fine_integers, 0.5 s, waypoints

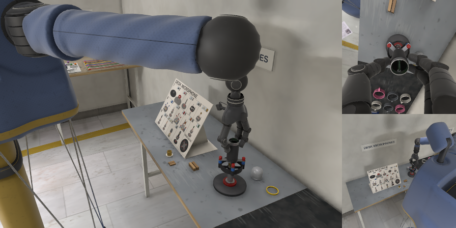R 638 -501 208, 3 -1 -100, 100 6 3, 43, tips 0 -34 177, 15 32 178, -15 32 178. Base. Camera -54 -1106 797, 50 74 -45, 82 -57 -3
63786,-50106,20751,21327,22632,150,4348,0,-3360,17656,1517,3228,17805,-1517,3247,17774,0,0,0

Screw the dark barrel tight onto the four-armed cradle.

63862,-50362,20807,8914,29973,301,4667,0,-3529,17657,1517,3308,17800,-1517,3325,17772,-4,-1,-2
